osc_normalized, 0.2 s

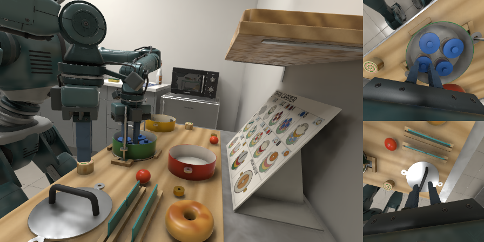R 435 -297 963, 0 0 -100, 50 -87 0, 23. L 408 -36 884, 0 1 -100, 71 71 0, 23. Base. Camera 650 -600 1127, -14 96 -26, 98 18 11

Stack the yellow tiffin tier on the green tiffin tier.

[0.000, 0.000, 0.000, 0.000, 0.000, 0.000, 0.57, 0.001, 0.003, 0.103, 0.000, 0.000, 0.000, 0.57, 0.000, 0.000, 0.000]
